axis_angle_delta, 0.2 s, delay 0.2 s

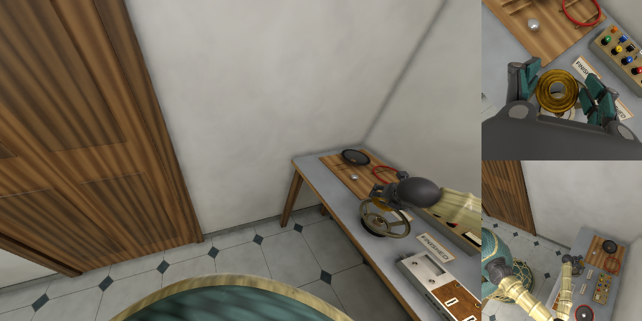R 661 -461 129, 57 -29 -76, -46 -89 0, 79. Base. Camera 132 19 667, 74 18 -65, 24 -97 0

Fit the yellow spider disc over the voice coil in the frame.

position: -4.6 0.0 -3.5; rotation: 0.00 0.09 -1.00 2.9; gripper: 7.8
base: 0.0 0.0 0.0
